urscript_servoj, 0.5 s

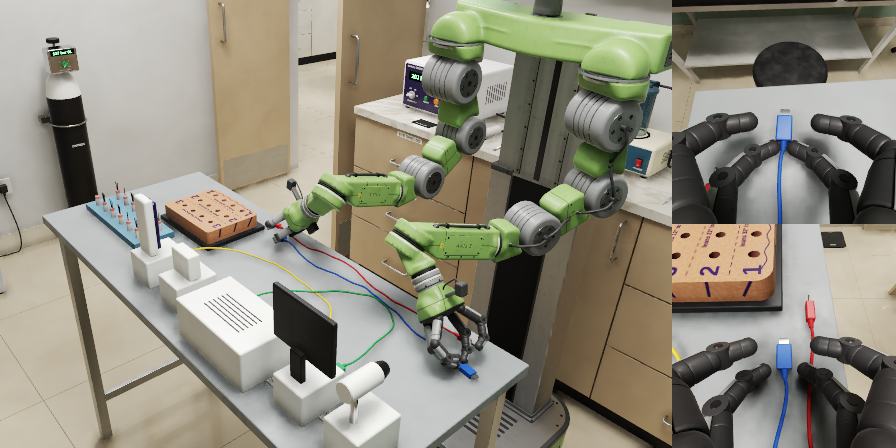R joints 2 -23 69 59 91 122 -55, 471 -389 33, 2 -72 -69, -100 -3 0, 44, tips 18 -30 131, 18 30 131, -18 21 147, -18 -22 146. L joints -20 -9 64 47 80 138 -52, 512 230 27, 7 72 -69, 99 -10 0, 44, tips 18 30 130, 18 -30 130, -18 -11 144, -18 11 144. Torso joints 664. Base. Camera 1322 727 799, -60 -65 -47, -74 67 3
servoj([0.0265, -0.3988, 1.1998, 1.0322, 1.5958, 2.1223, -0.9585]) # right
rq_move(166) # right
set_thumb([0.018, -0.030, 0.131]) # right
set_index([0.018, 0.030, 0.131]) # right
set_middle([-0.018, 0.021, 0.147]) # right
set_ring([-0.018, -0.022, 0.146]) # right
servoj([-0.3441, -0.1614, 1.1125, 0.8261, 1.3966, 2.4117, -0.9026]) # left
rq_move(166) # left
set_thumb([0.018, 0.030, 0.130]) # left
set_index([0.018, -0.030, 0.130]) # left
set_middle([-0.018, -0.011, 0.144]) # left
set_ring([-0.018, 0.011, 0.144]) # left
set_torso([0.664])
set_base([0.000, 0.000, 0.0000])

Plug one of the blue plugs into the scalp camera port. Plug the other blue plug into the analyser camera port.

servoj([0.0261, -0.3979, 1.1846, 1.0349, 1.6064, 2.1067, -0.9410]) # right
set_index([0.018, 0.030, 0.130]) # right
set_middle([-0.018, 0.004, 0.144]) # right
set_ring([-0.018, -0.006, 0.144]) # right
set_middle([-0.018, 0.010, 0.133]) # left
set_ring([-0.018, -0.010, 0.133]) # left
set_base([0.000, 0.000, 0.0002])
